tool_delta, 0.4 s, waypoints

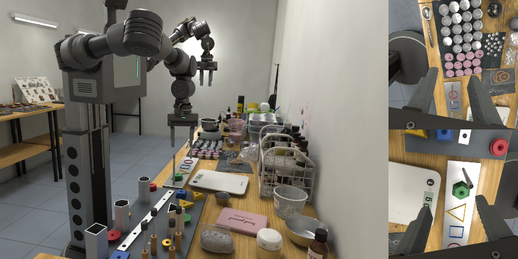R -36 287 941, 0 100 0, -99 0 -11, 57. L 66 91 1444, 0 100 0, 87 0 -49, 40. Base. Camera 461, 1 24 97, 100 -4 0

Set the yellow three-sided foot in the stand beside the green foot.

R552482510500500447500 L500500500 B500500500
